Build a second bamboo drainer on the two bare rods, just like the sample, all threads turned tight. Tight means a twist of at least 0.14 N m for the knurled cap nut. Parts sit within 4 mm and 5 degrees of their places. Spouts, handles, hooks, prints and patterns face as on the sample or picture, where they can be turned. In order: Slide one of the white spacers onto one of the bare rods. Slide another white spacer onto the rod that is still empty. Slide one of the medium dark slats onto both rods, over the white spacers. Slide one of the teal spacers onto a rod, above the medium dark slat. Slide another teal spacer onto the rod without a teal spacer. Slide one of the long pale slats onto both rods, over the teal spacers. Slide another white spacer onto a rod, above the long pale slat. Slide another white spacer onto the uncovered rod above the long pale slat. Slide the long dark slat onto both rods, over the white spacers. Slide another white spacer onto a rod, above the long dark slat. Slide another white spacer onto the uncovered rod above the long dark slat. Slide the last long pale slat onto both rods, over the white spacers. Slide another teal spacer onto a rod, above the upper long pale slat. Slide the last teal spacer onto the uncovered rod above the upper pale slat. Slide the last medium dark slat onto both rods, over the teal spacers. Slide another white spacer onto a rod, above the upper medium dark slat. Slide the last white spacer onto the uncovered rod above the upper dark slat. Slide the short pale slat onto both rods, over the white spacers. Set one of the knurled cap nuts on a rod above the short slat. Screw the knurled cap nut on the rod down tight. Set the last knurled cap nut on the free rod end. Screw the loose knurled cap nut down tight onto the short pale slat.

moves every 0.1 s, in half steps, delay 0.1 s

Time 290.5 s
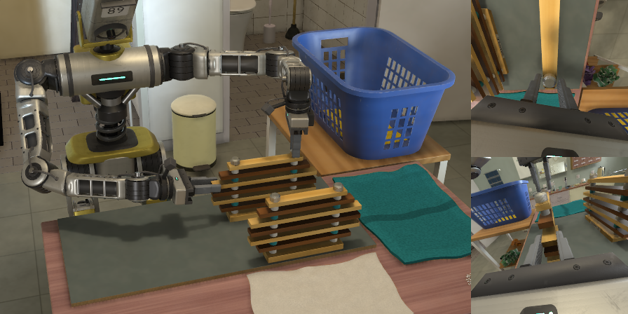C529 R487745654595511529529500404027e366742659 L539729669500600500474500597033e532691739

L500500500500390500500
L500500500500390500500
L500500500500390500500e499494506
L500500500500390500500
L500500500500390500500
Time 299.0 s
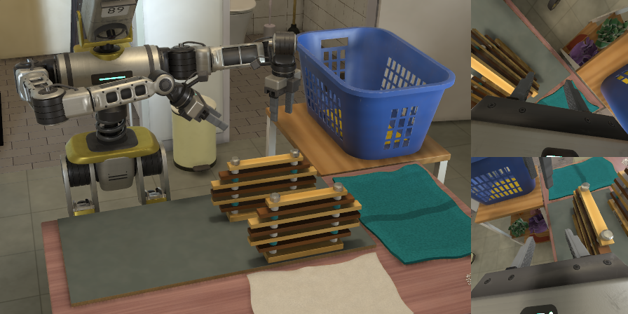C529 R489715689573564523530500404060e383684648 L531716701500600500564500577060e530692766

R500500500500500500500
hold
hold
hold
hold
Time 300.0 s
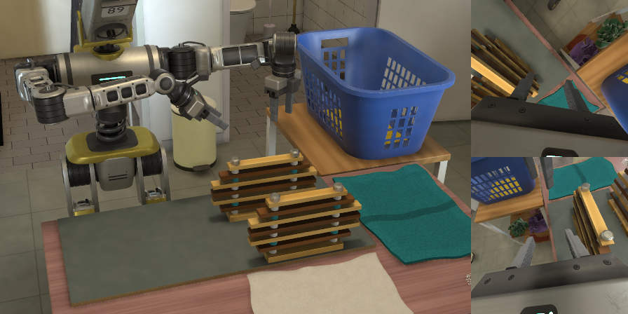C529 R489715689573564523530500404060e383684648 L531716701500600500564500577060e530692766

done
